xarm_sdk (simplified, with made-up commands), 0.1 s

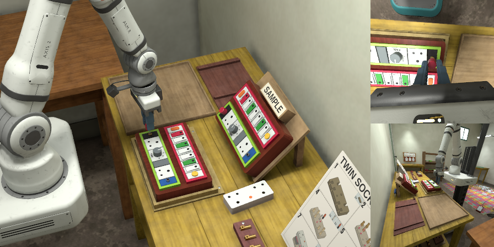R 384 149 98, 0 1 -100, -16 99 1, 17. Base. Camera 177 -1162 1225, 18 74 -65, 96 -28 -6
arm.set_servo_cartesian([383.8, 149.3, 97.9, 179.7, 0.1, -170.9])
arm.set_gripper_position(134)
base.move(0.0, 0.0, 0.0)

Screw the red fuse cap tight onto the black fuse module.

arm.set_servo_cartesian([384.5, 149.3, 94.9, 179.6, 0.1, -171.0])
arm.set_gripper_position(107)
base.move(0.1, 0.0, 0.0)
